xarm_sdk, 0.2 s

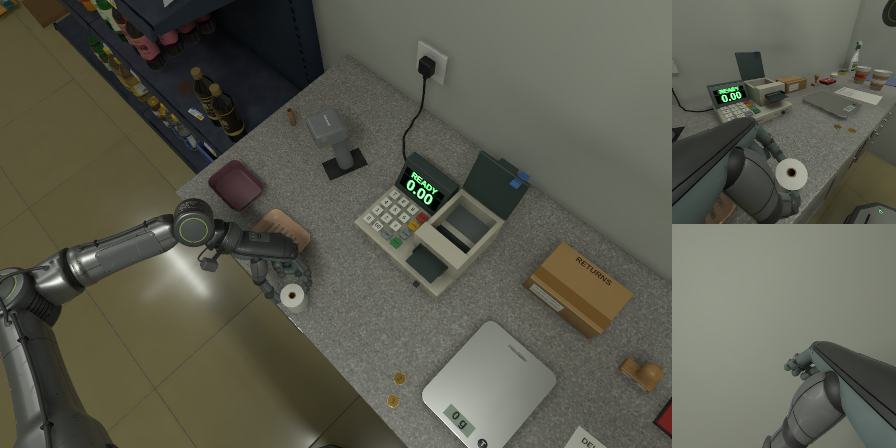R 693 37 718, 56 82 14, 83 -56 -4, 114, tips 18 -13 147, 25 124 148, 5 125 149, -15 125 145, -33 123 122. L 438 432 68, -22 -52 -83, -92 39 0, 27, tips 18 -25 148, 18 -86 149, 7 -54 75, -12 -49 67, -26 -50 61. Camera 396 116 960, 22 36 -91, 72 -68 -10
right.set_servo_cartesian([692.6, 37.0, 718.1, -16.8, -81.6, -107.6])
right.set_gripper_position(850)
right.move_thumb(17.8, -12.6, 147.0)
right.move_index(25.1, 124.1, 148.4)
right.move_middle(4.7, 124.6, 149.1)
right.move_ring(-14.9, 125.1, 144.7)
right.move_little(-33.4, 123.0, 122.4)
left.set_servo_cartesian([438.3, 431.8, 67.5, -180.0, -34.3, -113.1])
left.set_gripper_position(198)
left.move_thumb(17.8, -25.4, 147.5)
left.move_index(18.1, -86.0, 148.6)
left.move_middle(7.4, -53.5, 74.6)
left.move_ring(-12.2, -49.4, 67.4)
left.move_little(-25.9, -49.6, 61.0)

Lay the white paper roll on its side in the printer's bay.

right.set_servo_cartesian([692.6, 36.6, 718.1, -16.7, -81.6, -107.7])
left.set_servo_cartesian([457.9, 434.0, 114.0, -177.3, -28.4, -116.0])
left.set_gripper_position(85)
left.move_thumb(19.2, -44.2, 143.5)
left.move_index(20.3, -67.6, 144.6)
left.move_middle(7.4, -53.3, 75.0)
left.move_ring(-12.2, -51.4, 66.4)
left.move_little(-25.4, -49.7, 60.9)
